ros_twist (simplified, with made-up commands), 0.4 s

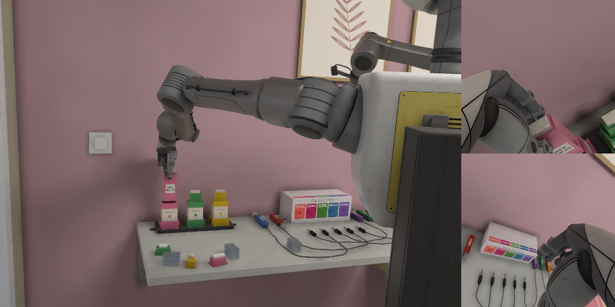R 611 93 455, 0 0 -100, 100 0 0, 104, tips 9 -10 133, 25 112 135, 7 113 135, -11 113 131. L 691 716 216, 1 -2 -100, -90 -43 0, 19, tips 15 -30 134, 26 -65 136, 7 -66 135, -11 -46 60. Camera -765 304 563, 98 12 -17, 13 -99 5

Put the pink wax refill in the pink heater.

right_twist: {linear: {x: 0.000, y: 0.001, z: 0.000}, angular: {x: 0.00, y: 0.00, z: 0.00}}
right_gripper: {position: 0.104}
right_thumb: {thumb_x: 0.000, thumb_y: 0.000, thumb_z: 0.000}
right_index: {index_x: 0.000, index_y: 0.000, index_z: 0.000}
right_middle: {middle_x: 0.000, middle_y: 0.000, middle_z: 0.000}
right_ring: {ring_x: 0.000, ring_y: 0.000, ring_z: 0.000}
left_twist: {linear: {x: 0.001, y: 0.002, z: -0.081}, angular: {x: 0.00, y: 0.00, z: 0.01}}
left_gripper: {position: 0.004}
left_thumb: {thumb_x: 0.000, thumb_y: 0.000, thumb_z: 0.000}
left_index: {index_x: 0.000, index_y: 0.000, index_z: 0.000}
left_middle: {middle_x: 0.000, middle_y: 0.000, middle_z: 0.000}
left_ring: {ring_x: 0.000, ring_y: 0.000, ring_z: 0.000}
